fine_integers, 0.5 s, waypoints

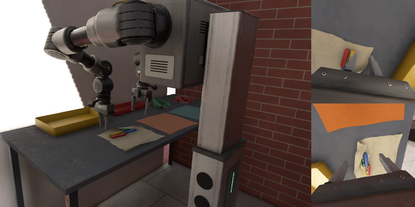R 399 -109 111, 0 14 -99, -100 0 0, 91. L 457 85 56, 0 0 -100, 100 0 0, 33. Base. Camera -392 718 448, 62 -75 -25, -76 -64 4
39867,-10881,11139,-21507,21485,1498,9091,45656,8456,5555,22205,22215,-77,3345,0,0,0

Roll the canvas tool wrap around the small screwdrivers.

39868,-10861,11142,-21493,21490,1479,9091,46907,9233,5643,22228,22201,-49,3350,-2,0,-4
